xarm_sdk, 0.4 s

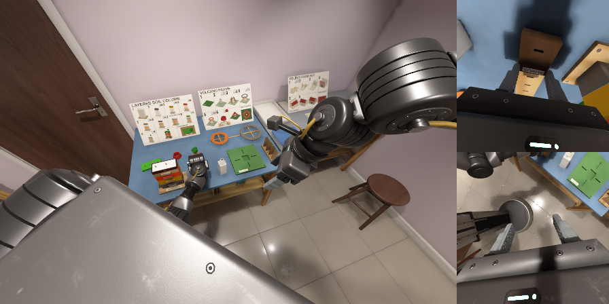R 373 35 482, -3 33 -94, 100 8 0, 74. L 493 436 40, 24 25 -94, -71 70 0, 49. Base. Head 28 50. Camera 118 36 840, 57 30 -77, 47 -88 0
right.set_servo_cartesian([372.7, 34.6, 482.2, -179.9, -19.3, 94.7])
right.set_gripper_position(572)
left.set_servo_cartesian([493.5, 435.7, 39.8, 179.8, 20.1, -134.6])
left.set_gripper_position(378)
base.move(0.0, 0.0, 0.0)
head.move(27.9, 49.9)

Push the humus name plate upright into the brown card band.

left.set_servo_cartesian([492.6, 434.4, 45.6, 179.8, 20.2, -134.6])
left.set_gripper_position(368)
